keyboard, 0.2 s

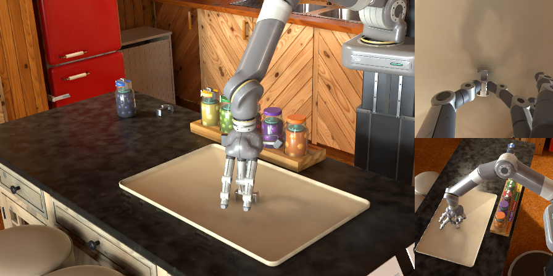R 71 772 1505, 0 100 0, -31 0 -95, 9, tips 0 -18 175, 30 111 168, 0 15 177, -30 111 168. Base. Camera 816, -2 38 92, 100 5 0

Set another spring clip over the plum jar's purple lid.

> r7 x9 thumb 0 8 -4 index 0 -5 3 middle 0 -12 -6 ring 0 -5 3
